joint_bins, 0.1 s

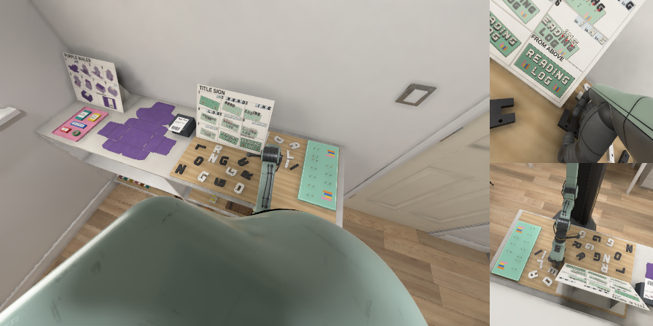R joints -30 7 107 -6 -76 9, 544 271 10, 0 0 -100, 93 36 0, 21, tips 22 28 129, 23 84 130, 8 52 90, -13 48 79. Torso joints 646. Base. Head 41 58. Camera 82 44 791, 40 34 -85, 65 -76 0

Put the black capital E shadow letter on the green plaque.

128 128 127 128 129 128 48 128 128 128 127 129 128 128 128 128 128 128 128 128 128 128 128 128 128
